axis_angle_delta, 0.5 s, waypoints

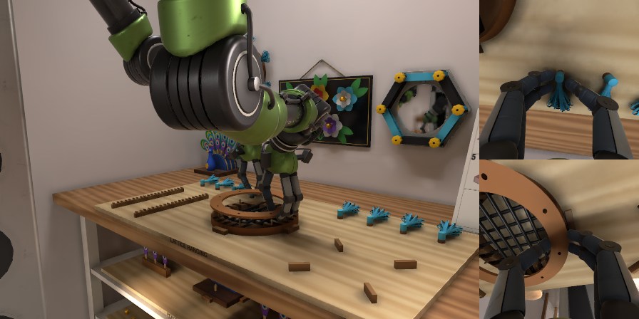R 444 -34 799, 1 5 -100, -19 -98 -5, 21, tips 0 -20 144, 12 19 145, -12 19 145. L 617 198 775, 0 -9 -100, 7 99 -9, 17, tips 0 18 145, 12 -17 146, -12 -17 146. Base. Camera -182 -543 1048, 70 70 -17, 70 -71 -2

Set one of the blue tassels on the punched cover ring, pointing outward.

right position: 0.1 -0.1 -1.2; rotation: -0.63 0.54 -0.55 0.8; gripper: 0.7; thumb: 0.0 2.3 -1.0; index: 0.0 -2.0 -0.9; middle: 0.0 -2.1 -0.9
left position: 0.0 0.0 0.0; rotation: 0.48 0.20 0.85 0.7; gripper: 0.6; thumb: 0.0 -0.6 0.0; index: 0.0 0.6 0.0; middle: 0.0 0.7 0.0
base: 0.0 0.0 0.0
